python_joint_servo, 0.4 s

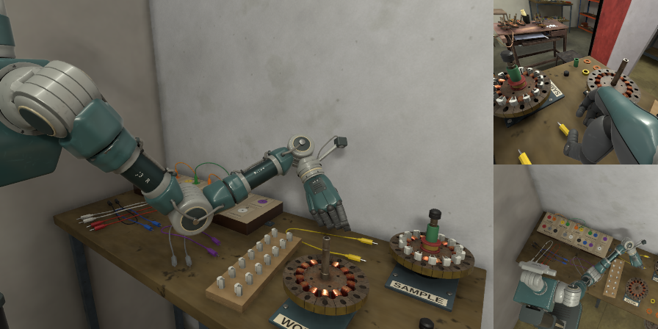R joints 35 11 33 77 -59 -103 114, 453 -568 82, 18 -45 -88, -92 -39 1, 12, tips 18 28 107, 17 66 108, 7 43 74, -10 40 66, -22 39 59. Torso joints 758. Base. Camera -244 -690 439, 84 47 -28, 48 -88 -3
arm.servo_j([0.607, 0.196, 0.580, 1.347, -1.024, -1.792, 1.993])
arm.gripper.move(0.012)
arm.move_thumb(0.018, 0.028, 0.107)
arm.move_index(0.017, 0.066, 0.108)
arm.move_middle(0.007, 0.043, 0.074)
arm.move_ring(-0.010, 0.040, 0.066)
arm.move_little(-0.022, 0.039, 0.059)
torso.move(0.758)
base.move(0.000, 0.000, 0.000)

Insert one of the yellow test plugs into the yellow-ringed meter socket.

arm.servo_j([0.703, 0.207, 0.626, 1.123, -1.107, -1.860, 2.283])
arm.move_little(-0.021, 0.039, 0.059)
